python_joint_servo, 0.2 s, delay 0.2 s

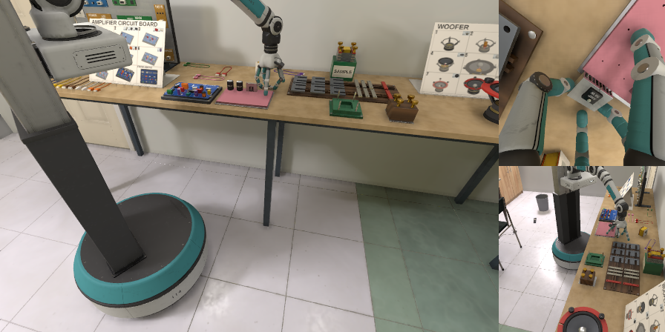R joints 8 73 53 0 53 -116, 753 -100 801, 0 0 -100, -31 95 0, 46, tips 0 -31 147, 96 -31 142, 17 28 147, -16 23 145, -94 -30 143. Torso joints 734. Base. Camera -81 -889 1239, 52 58 -63, 74 -67 -1
arm.servo_j([0.145, 1.283, 0.926, 0.003, 0.932, -2.028])
arm.gripper.move(0.046)
arm.move_thumb(0.000, -0.031, 0.147)
arm.move_index(0.096, -0.031, 0.142)
arm.move_middle(0.017, 0.028, 0.147)
arm.move_ring(-0.016, 0.023, 0.145)
arm.move_little(-0.094, -0.030, 0.143)
torso.move(0.734)
base.move(0.000, 0.000, 0.000)

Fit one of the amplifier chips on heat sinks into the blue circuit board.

arm.servo_j([0.151, 1.253, 0.962, 0.006, 0.925, -2.035])
arm.gripper.move(0.031)
arm.move_thumb(0.000, -0.026, 0.145)
arm.move_index(0.093, -0.030, 0.143)
arm.move_middle(0.017, 0.020, 0.145)
